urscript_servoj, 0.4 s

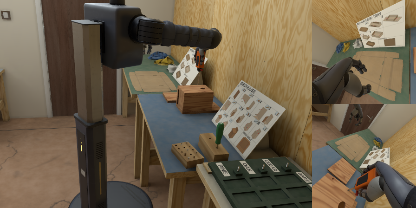R joints 82 16 -86 55 104 -55 -36, 667 -16 307, 0 1 -100, 39 92 1, 36, tips 10 22 124, 21 71 125, 5 74 125, -12 76 121, -28 68 109. L joints 76 66 -84 89 60 -59 47, 597 433 288, -6 0 -100, -96 -27 6, 40, tips 15 -19 124, 24 -74 125, 7 -75 126, -10 -40 66, -22 -39 59. Torso joints 859. Base. Camera -699 -1107 723, 63 68 -39, 75 -66 6
servoj([1.4358, 0.2801, -1.5016, 0.9522, 1.8170, -0.9662, -0.6246]) # right
rq_move(160) # right
set_thumb([0.010, 0.022, 0.124]) # right
set_index([0.021, 0.071, 0.125]) # right
set_middle([0.005, 0.074, 0.125]) # right
set_ring([-0.012, 0.076, 0.121]) # right
set_little([-0.028, 0.068, 0.109]) # right
servoj([1.3317, 1.1589, -1.4670, 1.5539, 1.0500, -1.0256, 0.8128]) # left
rq_move(150) # left
set_thumb([0.015, -0.019, 0.124]) # left
set_index([0.024, -0.074, 0.125]) # left
set_middle([0.007, -0.075, 0.126]) # left
set_ring([-0.010, -0.040, 0.066]) # left
set_little([-0.022, -0.039, 0.059]) # left
set_torso([0.859])
set_base([0.000, 0.000, 0.0000])

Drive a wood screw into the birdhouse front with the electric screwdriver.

servoj([1.4067, 0.2650, -1.5016, 0.9073, 1.8216, -0.9606, -0.6551]) # right
rq_move(200) # right
set_thumb([0.019, 0.058, 0.111]) # right
set_index([0.020, 0.050, 0.119]) # right
set_middle([0.004, 0.061, 0.122]) # right
set_ring([-0.012, 0.072, 0.121]) # right
servoj([1.3324, 1.1458, -1.4676, 1.5343, 1.0546, -1.0256, 0.8043]) # left
set_ring([-0.010, -0.041, 0.066]) # left
set_base([0.000, 0.000, 0.0003])
